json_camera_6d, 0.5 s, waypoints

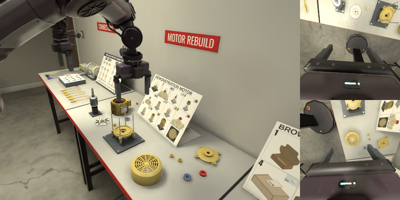R -62 -20 682, -2 90 44, 83 -23 51, 110. L -426 -172 918, -2 90 43, 70 32 -64, 110. Base. Camera 635, 2 -90 -43
{"right": {"position": [-0.062, -0.020, 0.682], "rotation": [-0.560, -0.371, 0.740, 0.828, -0.234, 0.510], "gripper": 0.110}, "left": {"position": [-0.426, -0.172, 0.918], "rotation": [0.714, -0.292, 0.636, 0.700, 0.321, -0.638], "gripper": 0.110}, "base": [0.000, 0.000, 0.000]}

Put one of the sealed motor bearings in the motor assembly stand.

{"right": {"position": [-0.058, -0.019, 0.685], "rotation": [-0.561, -0.382, 0.735, 0.828, -0.224, 0.515], "gripper": 0.110}, "left": {"position": [-0.423, -0.171, 0.920], "rotation": [0.714, -0.289, 0.638, 0.700, 0.322, -0.637], "gripper": 0.110}, "base": [0.075, -0.007, 0.000]}
